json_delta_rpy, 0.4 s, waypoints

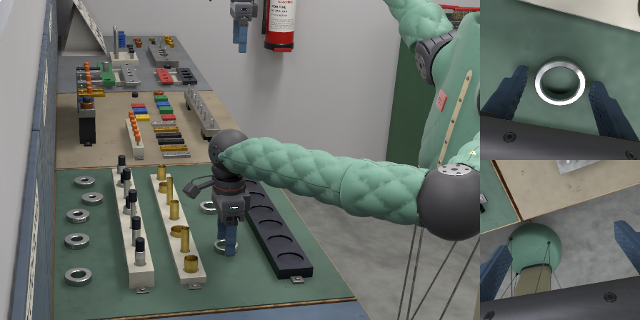R 623 -400 305, 0 0 -100, 0 -100 0, 110. L 729 254 19, 0 0 -100, 9 -100 0, 66. Base. Camera 922 1613 737, -15 -92 -36, -99 14 5

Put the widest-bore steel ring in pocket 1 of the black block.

{"right": {"position": {"x": -0.1, "y": 0.0, "z": 0.0}}, "left": {"position": {"x": -0.6, "y": -0.1, "z": 0.1}, "grip": 0.39}, "base": {"forward": 0.0, "left": 0.1, "turn_left": 0.0}}
